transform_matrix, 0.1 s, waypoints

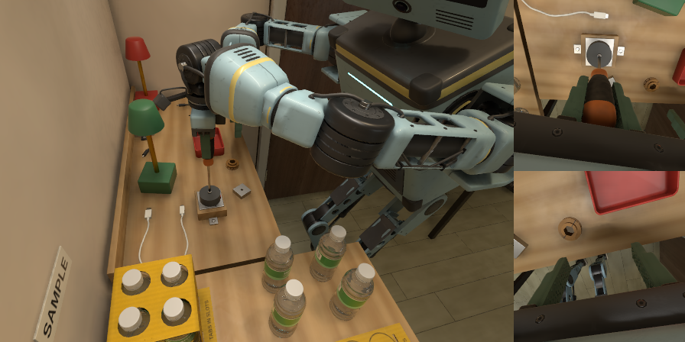R 419 -240 122, 0 0 -100, -11 -99 0, 78. L 554 -33 213, 0 -1 -100, -27 -96 1, 29. Base. Camera 651 497 631, -30 -68 -67, -94 34 7
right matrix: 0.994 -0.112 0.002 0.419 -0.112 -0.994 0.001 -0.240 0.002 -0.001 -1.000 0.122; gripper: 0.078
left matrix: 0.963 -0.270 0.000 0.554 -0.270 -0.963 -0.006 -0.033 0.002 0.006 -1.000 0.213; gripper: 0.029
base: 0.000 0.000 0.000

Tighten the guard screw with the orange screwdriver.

right matrix: 0.994 -0.110 -0.004 0.419 -0.110 -0.994 0.006 -0.241 -0.005 -0.005 -1.000 0.121
left matrix: 0.909 -0.416 -0.002 0.554 -0.416 -0.909 -0.005 -0.034 0.000 0.006 -1.000 0.207; gripper: 0.000
base: 0.000 0.001 0.000
